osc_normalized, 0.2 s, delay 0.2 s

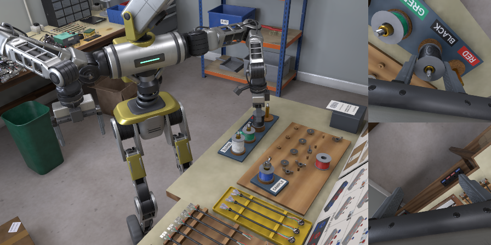R 352 -305 291, 0 0 -100, 0 100 0, 110. L 253 402 80, 5 6 -100, -84 54 -1, 50. Base. Camera 1229 -304 868, -77 29 -56, 39 92 -7

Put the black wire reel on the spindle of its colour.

[0.000, 0.000, 0.000, 0.000, 0.000, 0.000, -1.00, 0.001, 0.000, -0.008, 0.000, 0.000, 0.000, 0.27, 0.000, 0.000, 0.000]
